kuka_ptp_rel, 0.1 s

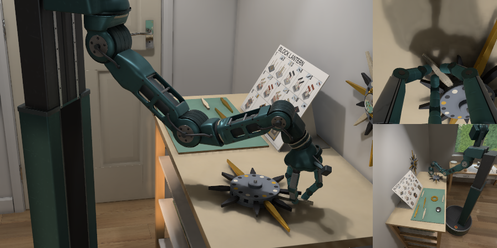R joints 2 45 71 12 -79 161, 663 -5 31, 0 -2 -100, -95 -31 1, 16, tips 0 -16 152, 17 10 152, -12 7 152. Torso joints 619. Base. Camera 818 -1246 742, -34 86 -39, 93 38 2

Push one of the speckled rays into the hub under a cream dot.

PTP_REL {A1 -0.30, A2 0.56, A3 0.86, A4 0.70, A5 -1.70, A6 -0.73}
GRIP(24.4)
SET_thumb({thumb_x 0.0, thumb_y -2.0, thumb_z 0.1})
SET_index({index_x 1.6, index_y 1.0, index_z -0.4})
SET_middle({middle_x -1.9, middle_y 1.5, middle_z 0.1})
